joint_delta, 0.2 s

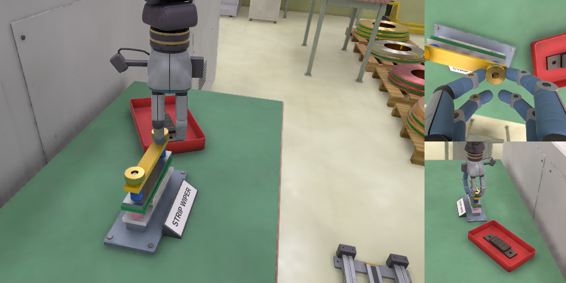R joints 36 25 108 0 47 38, 728 -301 127, 0 0 -100, 28 -96 0, 25, tips 18 -20 147, 18 21 147, -18 12 144, -18 -12 144. Torso joints 340. Base. Camera 578 184 433, 12 -83 -54, -98 -19 6

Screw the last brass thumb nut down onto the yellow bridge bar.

R493494510503495795485t500507498i499490498m500500500r500500500 B500500500
